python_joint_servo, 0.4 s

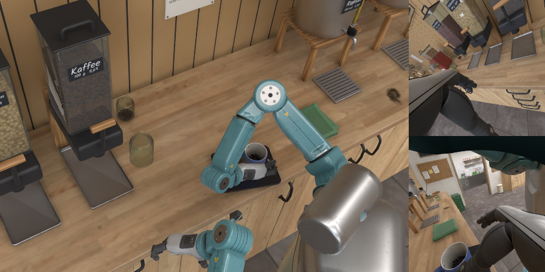R joints 127 32 -135 120 -53 114 90, 289 -340 180, 0 -83 -56, -100 0 0, 96, tips 15 -12 123, 21 106 124, 4 106 125. L joints 121 36 -72 116 85 -104 78, 426 119 337, 0 0 -100, -100 0 0, 96, tips 15 12 123, 21 -106 124, 4 -106 125. Torso joints 325. Camera 355 661 1541, 6 -61 -79, -97 -22 9
right.servo_j([2.221, 0.557, -2.360, 2.086, -0.926, 1.982, 1.576])
right.gripper.move(0.096)
right.move_thumb(0.015, -0.012, 0.123)
right.move_index(0.021, 0.106, 0.124)
right.move_middle(0.004, 0.106, 0.125)
left.servo_j([2.113, 0.620, -1.261, 2.024, 1.491, -1.812, 1.370])
left.gripper.move(0.096)
left.move_thumb(0.015, 0.012, 0.123)
left.move_index(0.021, -0.106, 0.124)
left.move_middle(0.004, -0.106, 0.125)
torso.move(0.325)

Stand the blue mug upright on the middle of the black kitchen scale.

right.servo_j([2.264, 0.537, -2.325, 2.079, -0.856, 2.019, 1.584])
right.move_thumb(0.015, -0.013, 0.122)
right.move_index(0.021, 0.105, 0.124)
